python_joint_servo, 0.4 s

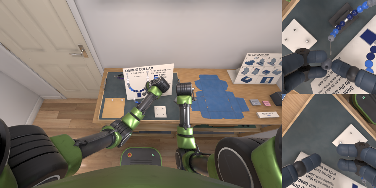R joints 1 -3 117 -25 -83 -143, 480 -274 1027, -1 0 -100, -74 67 0, 20, tips 0 -19 129, 12 18 131, -12 18 131. L joints -40 21 81 -40 -94 -104, 529 -65 1001, 0 0 -100, 75 66 0, 4, tips 0 11 128, 12 -11 131, -12 -9 130. Torso joints 780. Base. Camera 100 -1 1769, 50 1 -87, 1 -100 0
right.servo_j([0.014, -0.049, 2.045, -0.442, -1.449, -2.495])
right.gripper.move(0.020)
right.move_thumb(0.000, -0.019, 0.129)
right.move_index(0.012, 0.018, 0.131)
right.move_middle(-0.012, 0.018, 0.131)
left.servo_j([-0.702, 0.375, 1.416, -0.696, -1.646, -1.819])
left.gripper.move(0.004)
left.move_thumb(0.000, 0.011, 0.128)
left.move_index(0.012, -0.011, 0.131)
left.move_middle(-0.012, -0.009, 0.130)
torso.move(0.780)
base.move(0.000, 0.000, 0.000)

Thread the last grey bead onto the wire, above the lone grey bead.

left.servo_j([-0.689, 0.364, 1.394, -0.693, -1.614, -1.808])
left.gripper.move(0.000)
left.move_thumb(0.000, 0.009, 0.126)
left.move_index(0.012, -0.006, 0.128)
left.move_middle(-0.012, -0.007, 0.129)
